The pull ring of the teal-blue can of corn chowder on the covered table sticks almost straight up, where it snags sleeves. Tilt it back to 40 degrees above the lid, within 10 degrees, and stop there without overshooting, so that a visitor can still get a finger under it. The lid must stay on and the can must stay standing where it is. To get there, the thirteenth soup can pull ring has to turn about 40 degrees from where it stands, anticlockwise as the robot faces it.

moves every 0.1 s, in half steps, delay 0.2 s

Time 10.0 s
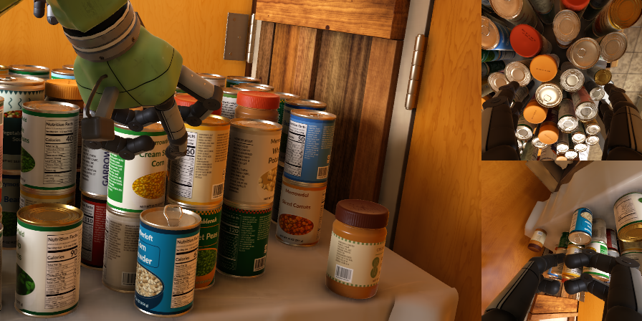C513 R482536410534573559406523526000t500501647i518511608m482511608r482489608e427518309 L434507474500600500541500409126t518574647i518426647m482426647r482574647e396471412

done
